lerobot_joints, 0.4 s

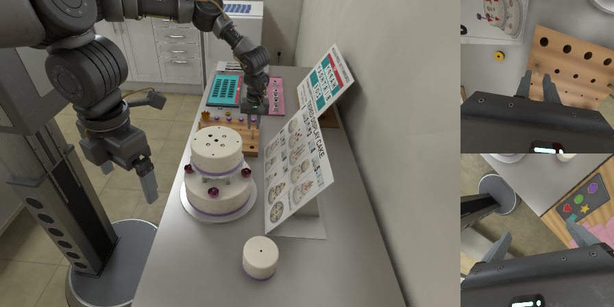R joints 129 42 -118 126 -73 23 -75, 431 -291 1213, 0 0 -100, 91 -42 0, 110. L joints 84 29 -124 63 -54 11 46, 601 354 899, 0 0 -100, -99 -12 0, 24. Torso joints 880. Base. Camera 670 -595 1579, -13 74 -66, 98 17 0
{"right_j1.pos": 129.4, "right_j2.pos": 42.3, "right_j3.pos": -118.3, "right_j4.pos": 126.0, "right_j5.pos": -73.1, "right_j6.pos": 22.9, "right_j7.pos": -75.0, "right_grip.pos": 100, "left_j1.pos": 83.9, "left_j2.pos": 28.5, "left_j3.pos": -124.3, "left_j4.pos": 62.7, "left_j5.pos": -53.8, "left_j6.pos": 11.1, "left_j7.pos": 46.4, "left_grip.pos": 22, "t1.pos": 880.0, "forward.pos": 0.0, "left.pos": 0.0, "turn_left.pos": 0.0}

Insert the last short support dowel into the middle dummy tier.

{"right_j1.pos": 129.4, "right_j2.pos": 42.4, "right_j3.pos": -118.3, "right_j4.pos": 126.0, "right_j5.pos": -73.1, "right_j6.pos": 22.9, "right_j7.pos": -75.0, "right_grip.pos": 100, "left_j1.pos": 81.8, "left_j2.pos": 27.5, "left_j3.pos": -124.4, "left_j4.pos": 60.3, "left_j5.pos": -52.6, "left_j6.pos": 11.2, "left_j7.pos": 45.8, "left_grip.pos": 22, "t1.pos": 880.0, "forward.pos": 0.1, "left.pos": 0.0, "turn_left.pos": 0.0}
